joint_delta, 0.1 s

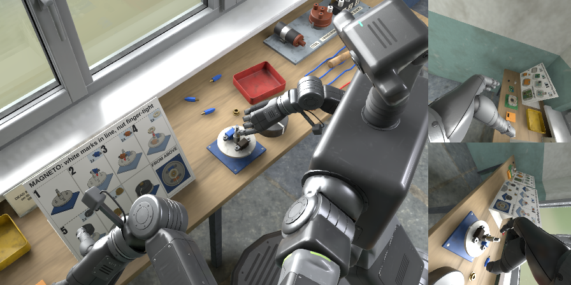R joints -21 23 -8 139 22 -62 -56, 322 -182 142, 55 -24 -80, 39 92 -1, 52, tips 15 1 124, 14 93 125, 6 43 74, -10 40 66, -21 39 60. L joints 31 112 -20 135 -121 81 -22, 376 479 462, 76 -1 -65, 12 -98 14, 96, tips 15 12 123, 21 -106 124, 4 -106 125, -13 -107 122, -28 -104 102. Torso joints 330. Base. Camera -7 601 1237, 30 -50 -81, -87 -49 -2

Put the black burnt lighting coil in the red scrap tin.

R525493463453524508476501t499500500i500501500m500500500r500500500l500500500 L502501497502499499501500 B500500500
